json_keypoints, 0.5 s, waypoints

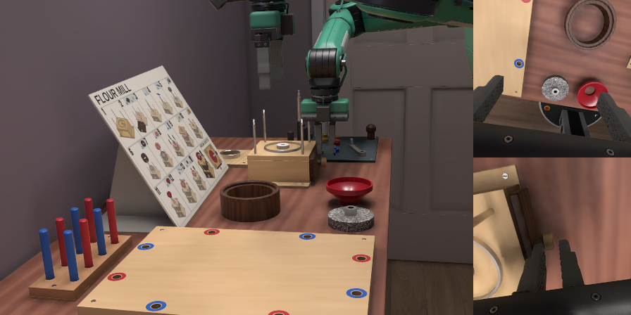R 469 -63 872, 0 0 -100, -100 1 0, 17. L 530 280 1098, 0 0 -100, 0 -100 0, 110. Base. Camera 317 1379 1253, 24 -93 -26, -97 -24 -6
{"right": {"points": [468.9, -63.1, 992.1, 487.8, -63.1, 872.2, 450.5, -62.8, 872.1]}, "left": {"points": [530.3, 279.7, 1218.0, 530.0, 214.6, 1098.1, 529.9, 344.6, 1097.9]}, "base": [0.0, 0.0, 0.000]}

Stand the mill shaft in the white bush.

{"right": {"points": [464.4, -80.5, 1026.3, 483.4, -79.8, 906.3, 446.1, -81.2, 906.2]}, "left": {"points": [530.0, 279.7, 1218.2, 529.7, 214.5, 1098.3, 529.6, 344.5, 1098.1]}, "base": [0.1, 0.0, 0.000]}
